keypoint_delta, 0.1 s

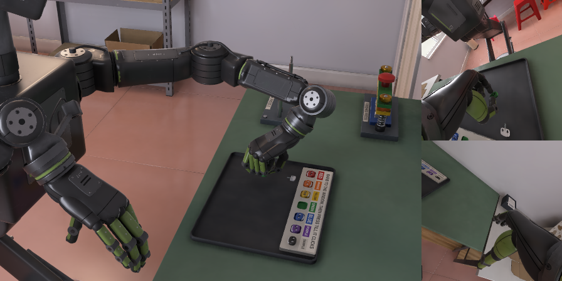R -153 578 657, 0 100 0, 94 0 -33, 96, tips 15 -12 123, 21 106 124, 4 106 125, -13 107 122, -28 104 102. L 123 771 1116, -2 100 -1, 98 2 18, 2, tips 18 -34 106, 19 -58 108, 6 -45 66, -10 -41 59, -21 -41 53. Base. Camera 789, 0 52 86, 100 0 0

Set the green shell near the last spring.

R500500500500500500500500500 L500502500495500498504500500t500498499i501504498m500500500r500500501l500500500 B500500500
